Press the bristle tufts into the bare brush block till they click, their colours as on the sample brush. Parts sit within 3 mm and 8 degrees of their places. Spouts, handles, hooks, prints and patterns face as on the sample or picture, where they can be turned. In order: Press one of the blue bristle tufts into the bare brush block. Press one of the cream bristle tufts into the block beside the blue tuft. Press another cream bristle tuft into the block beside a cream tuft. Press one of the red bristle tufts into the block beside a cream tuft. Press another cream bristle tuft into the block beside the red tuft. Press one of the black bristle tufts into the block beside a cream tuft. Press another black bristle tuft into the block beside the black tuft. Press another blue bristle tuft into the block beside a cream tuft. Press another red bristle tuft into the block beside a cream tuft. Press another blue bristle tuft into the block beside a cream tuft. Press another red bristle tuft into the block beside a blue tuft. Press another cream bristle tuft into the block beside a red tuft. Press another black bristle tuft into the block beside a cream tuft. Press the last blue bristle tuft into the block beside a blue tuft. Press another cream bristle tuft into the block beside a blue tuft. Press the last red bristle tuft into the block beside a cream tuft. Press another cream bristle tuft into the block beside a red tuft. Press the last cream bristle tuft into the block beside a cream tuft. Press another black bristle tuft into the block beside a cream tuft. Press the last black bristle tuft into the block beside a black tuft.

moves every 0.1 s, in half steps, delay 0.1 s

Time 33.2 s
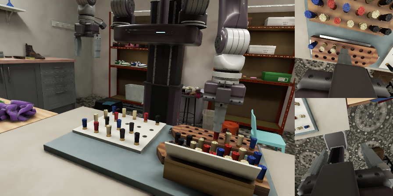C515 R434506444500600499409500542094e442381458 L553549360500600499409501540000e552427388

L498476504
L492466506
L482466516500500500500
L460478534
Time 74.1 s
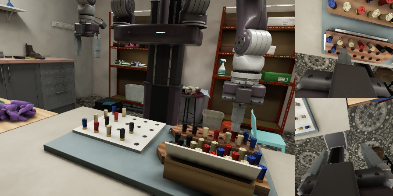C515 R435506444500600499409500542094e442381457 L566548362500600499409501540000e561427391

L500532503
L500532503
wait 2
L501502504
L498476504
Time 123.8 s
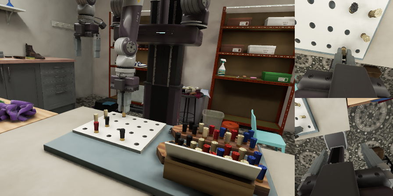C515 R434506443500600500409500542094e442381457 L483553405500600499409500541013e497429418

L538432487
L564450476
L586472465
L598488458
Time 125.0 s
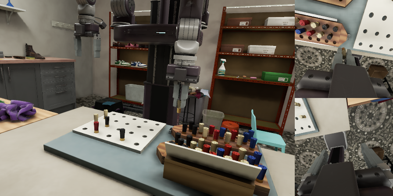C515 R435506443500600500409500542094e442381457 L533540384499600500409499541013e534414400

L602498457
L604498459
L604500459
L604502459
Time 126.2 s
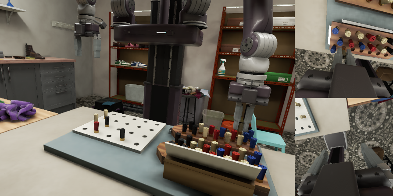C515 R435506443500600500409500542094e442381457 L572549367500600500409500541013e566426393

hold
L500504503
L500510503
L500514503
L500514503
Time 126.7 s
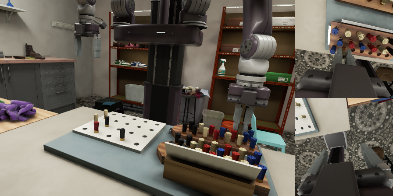C515 R435506443500600500409500542094e442381457 L572551367500600500409500541013e566427393

L500512503
L500510503
hold
hold
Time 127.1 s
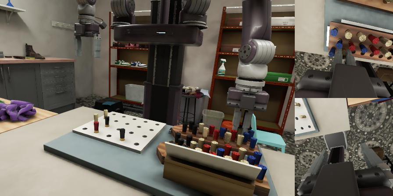C515 R435506443500600500409500542094e442381457 L572553367500600500409500541013e567430392

hold
L500500503500500500510
L500500503500500500506
hold
hold
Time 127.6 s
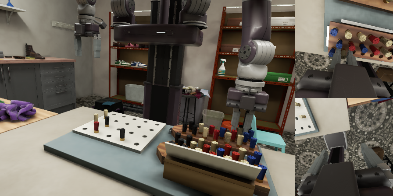C515 R435506443500600500409500542094e442381457 L572554367500600500409500541019e567430392

L501482502
L500454503
L498446501
L498466501
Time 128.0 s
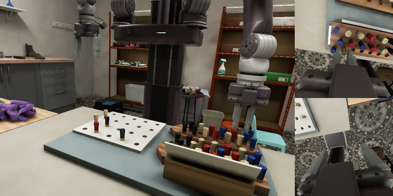C515 R435506443500600500409500542094e442381457 L573548367500600500409500541019e566427393

L500490503500500500481
L500500500
L501504502
L500504503
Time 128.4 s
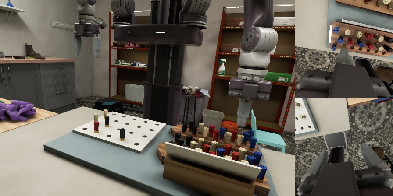C515 R435506443500600500409500542094e442381457 L572546367500600500409500541000e566423393

L500506503
L498512501
L500516503
L500518503
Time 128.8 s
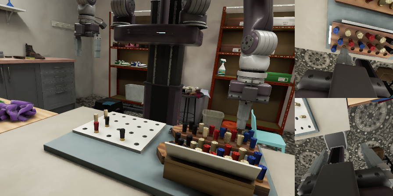C515 R435506443500600500409500542094e442381457 L572548367500600500409500541000e566425393

L500522503
L500528503
L500532503
hold
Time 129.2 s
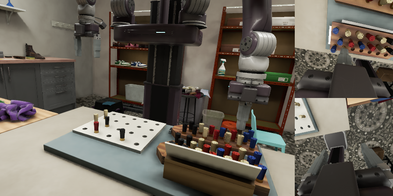C515 R434506444500600499409500542094e442381457 L572548367500600499409501541000e566426393

hold
hold
L500502503
L498476504
L490466503
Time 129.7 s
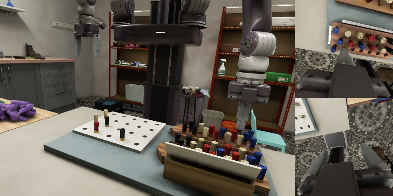C515 R434506444500600499409500542094e442381457 L572548367500600500409500541000e566426393

L474468504500500500500
L443480507
L416486507500500500525
L395494505
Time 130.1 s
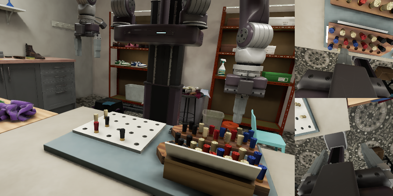C515 R435506443500600500409500542094e442381457 L567543367500600500409500541000e562420393

L388498503
L384498503
L383498506
L383498506
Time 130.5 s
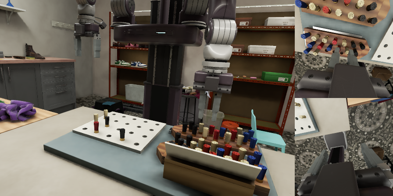C515 R435506443500600500409500542094e442381457 L545543367501600500409501541025e546420393

L383498506
L382498505
L380498506
L381498503
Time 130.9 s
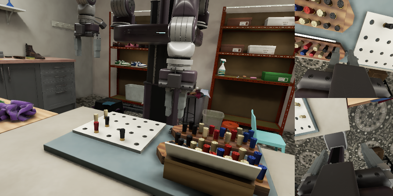C515 R435506443500600500409500542094e442381457 L521543368501600500409501541025e529421396

L382498505
L382498505
L382498505
L382500505
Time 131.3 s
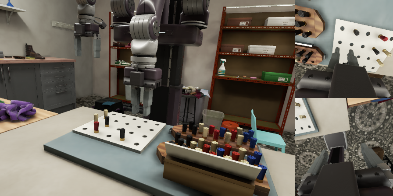C515 R435506443500600500409500542094e442381457 L497543369501600500409501541025e514424400

L386506504
L402518505
L424532504
L451544501
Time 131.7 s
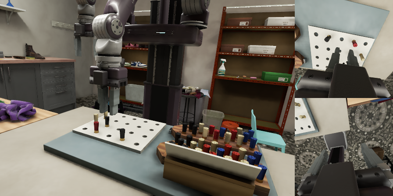C515 R434506443500600500409500542094e442381457 L474544369501600500409501540025e502433404

L474550499
L490546500
L498536501500500503500
L503518500
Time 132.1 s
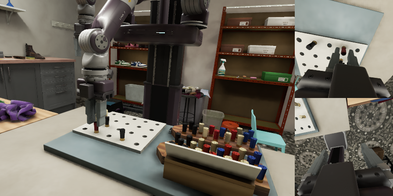C515 R434506443500600500409500542094e442381457 L467554369501600500409501541025e499446405

hold
hold
hold
L501500502500500500475
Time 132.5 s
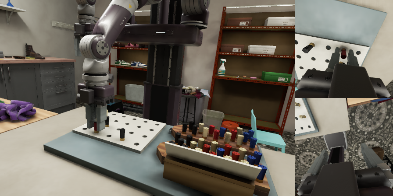C515 R434506443500600500409500542094e442381457 L467557369500600500409500541025e499448405

hold
L501498502
hold
L501488502
L501470502
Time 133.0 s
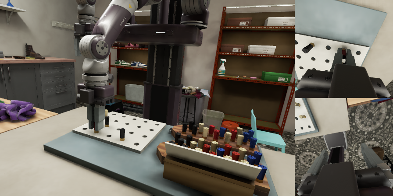C515 R434506443500600500409500542094e442381457 L467557369500600500409500541013e499448405

L508446501
L520426503
L541428502
L571446502
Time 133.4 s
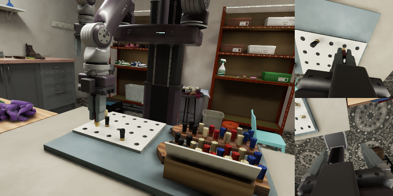C515 R434506443500600500409500542094e442381457 L468547369500600500409500541013e500438405

L596470502
L607488501
L613498502
L616500502
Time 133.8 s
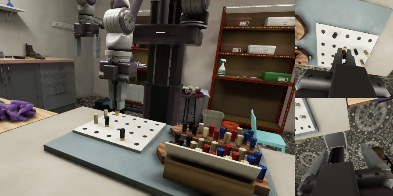C515 R434506443500600500409500542094e442381457 L485540369499600500409500541013e508425403

L616498502
L614498503
L613500502
L614500500
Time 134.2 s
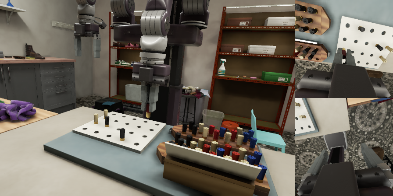C515 R435506443500600500409500542094e442381457 L508540370499600500409499541013e521419399

L613500502
L614500503499500498500
L613498502
L614498503
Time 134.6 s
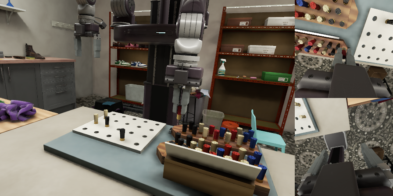C515 R435506443500600500409500542094e442381457 L531540370499600500409499541013e536417396

L614500503
L613504502
L600512501
L580524501
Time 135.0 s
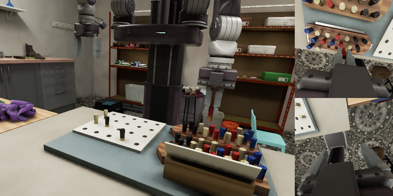C515 R435506443500600500409500542094e442381457 L553540370499600500409499541013e553417395

L553534501
L527540500
L511532502
L502514503
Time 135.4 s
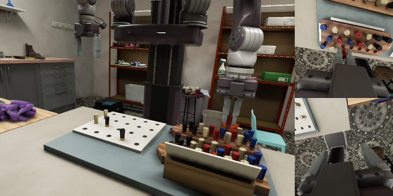C515 R435506443500600500409500542094e442381457 L565547370499600500409499541013e561423393

hold
hold
hold
L501502502
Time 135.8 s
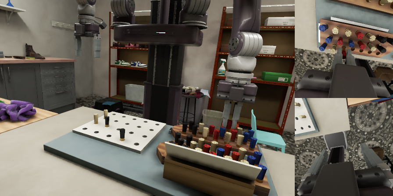C515 R435506443500600500409500542094e442381457 L566549370500600500409500541013e562425393

L501506502
L500510503
L500514503
L500514503
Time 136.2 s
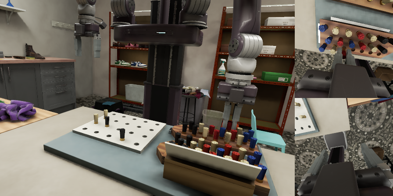C515 R435506443500600500409500542094e442381457 L566550370500600500409500541013e562426393

L500512500
L500508503
L500504503
hold
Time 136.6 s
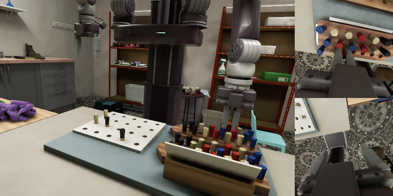C515 R435506443500600500409500542094e442381457 L566553370500600500409500541013e562429392

hold
L500498503
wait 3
L501498502500500500510
L501498502500500500506
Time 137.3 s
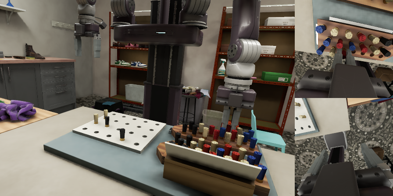C515 R435506443500600500409500542094e442381457 L566553370500600500409500541017e562429392

hold
hold
L500488503
L498462504
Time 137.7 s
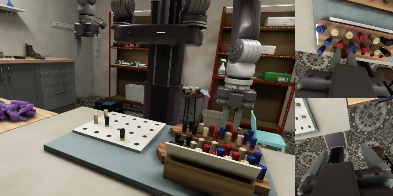C515 R435506443500600500409500542094e442381457 L566553370500600500409500541019e562429392

L498450504
L498462501
L498484501500500500481
L500498500
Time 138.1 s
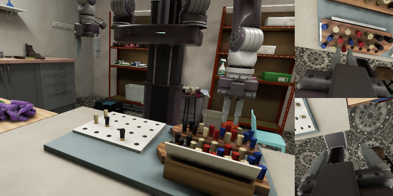C515 R435506443500600500409500542094e442381457 L566546370500600500409500541019e562422394

L500504500
L500506503
L500506503
L500510503
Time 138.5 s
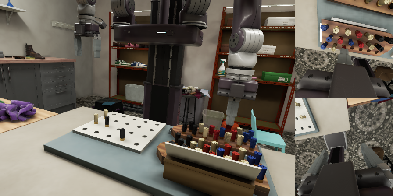C515 R435506443500600500409500542094e442381457 L566547370500600500409500541000e562423393

L500514503
L500518503
L500522503
L500528503
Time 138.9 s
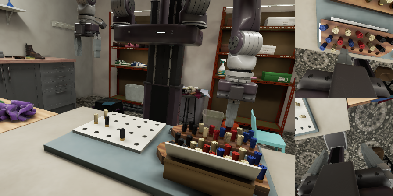C515 R435506444500600499409500542094e442381457 L566548370500600500409500541000e562424393

L500532503
hold
hold
hold
L500502503
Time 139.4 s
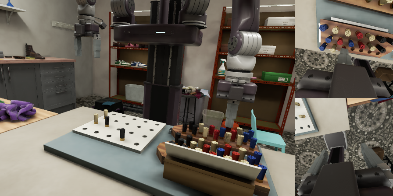C515 R434506444500600499409500542094e442381457 L566548370500600499409500541000e562425393

L500476503
L491464504
L475466511
L447480522
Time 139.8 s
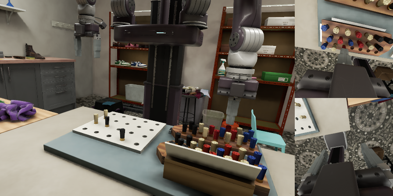C515 R435506443500600500409500542094e442381457 L565545369500600500409500541000e561421394

L422488525500500500525
L404494528
L395498530
L390498533
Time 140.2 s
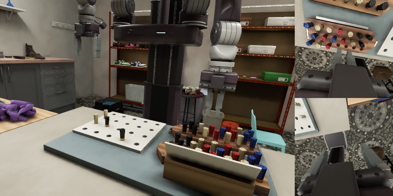C515 R435506443500600500409500542094e442381457 L551542374500600500409500541026e550418395

L390498536
L389498534
L390498533
L390500533
